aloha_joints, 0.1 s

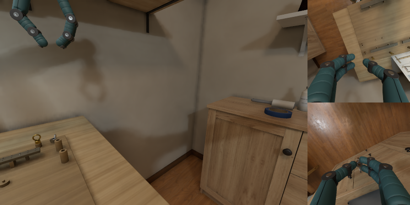R joints 67 96 -78 50 117 -76 -48, 383 -718 127, 4 2 -100, 96 28 5, 6, tips 0 -13 145, 12 9 146, -12 11 146. L joints 108 63 -70 82 105 -103 -24, 518 220 319, 0 -1 -100, -34 94 -1, 18, tips 0 18 145, 12 -17 146, -12 -17 147. Torso joints 468. Base. Head 0 15. Camera 201 0 266, 96 0 -27, 0 -100 0
[1.890, 1.092, -1.227, 1.438, 1.837, -1.795, -0.418, 0.14, 0.000, 0.018, 0.145, 0.012, -0.017, 0.146, -0.012, -0.017, 0.147, 1.162, 1.672, -1.355, 0.878, 2.039, -1.320, -0.846, 0.05, 0.000, -0.013, 0.145, 0.012, 0.009, 0.146, -0.012, 0.011, 0.146, 0.468, 0.000, 0.000, 0.000, 0.000, 0.269]

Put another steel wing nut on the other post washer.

[1.821, 1.110, -1.262, 1.383, 1.784, -1.720, -0.563, 0.14, 0.000, 0.018, 0.145, 0.012, -0.017, 0.147, -0.012, -0.017, 0.147, 1.163, 1.675, -1.354, 0.880, 2.039, -1.321, -0.846, 0.00, 0.000, -0.008, 0.143, 0.012, 0.006, 0.145, -0.012, 0.007, 0.145, 0.468, 0.000, 0.000, 0.000, -0.002, 0.269]
